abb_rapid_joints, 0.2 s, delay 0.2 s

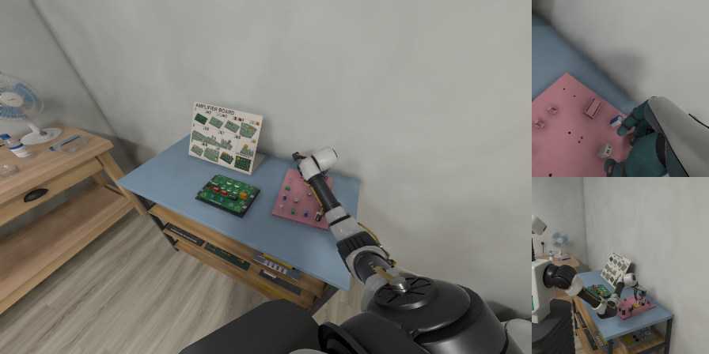R joints 24 32 85 7 -79 40, 525 -509 66, 0 0 -100, 72 -70 0, 21, tips 15 22 124, 15 72 125, 7 43 74, -10 40 66, -21 39 59. Torso joints 349. Base. Head -26 41. Camera 84 -42 636, 65 -32 -68, -43 -90 1
MoveAbsJ [24.3,32.0,84.6,6.9,-79.0,39.6], vmax, fine, tool0;
g_MoveTo 20.7;
Set_thumb [14.8,21.9,123.9];
Set_index [14.9,71.9,125.3];
Set_middle [6.5,43.2,74.1];
Set_ring [-9.7,39.9,65.6];
Set_little [-21.5,38.5,59.1];
Set_torso [349.4];
Set_base [0.0,0.0,0.0];
Set_head [-25.8,41.3];

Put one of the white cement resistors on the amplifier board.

MoveAbsJ [23.4,30.8,82.5,5.8,-76.1,39.8], vmax, fine, tool0;
g_MoveTo 15.1;
Set_thumb [15.4,26.0,123.9];
Set_index [15.5,65.1,124.9];
Set_middle [6.5,43.4,73.6];
Set_ring [-9.8,39.9,65.7];
Set_little [-21.3,38.6,59.2];
Set_base [-0.1,-0.1,0.0];
Set_head [-25.6,41.3];
